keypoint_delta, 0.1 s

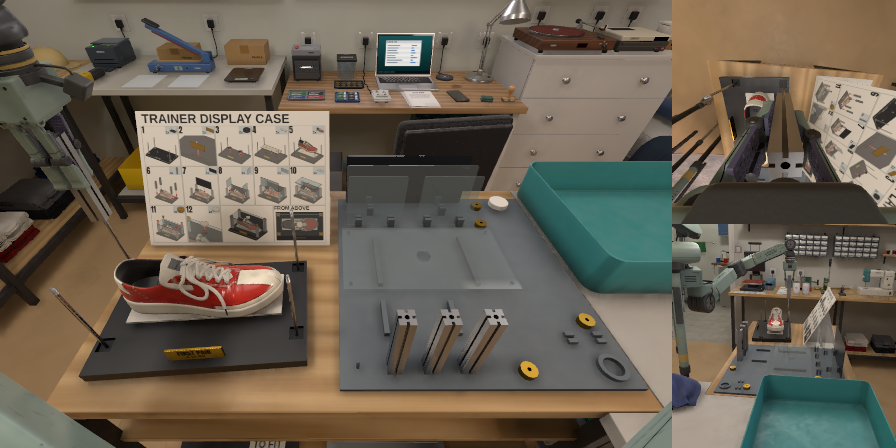R -403 263 419, 0 100 1, -8 -1 100, 23. Base. Head -29 41. Camera 535, 0 66 75, 100 0 0

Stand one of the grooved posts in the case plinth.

R500503501499500512501500488 B500500500
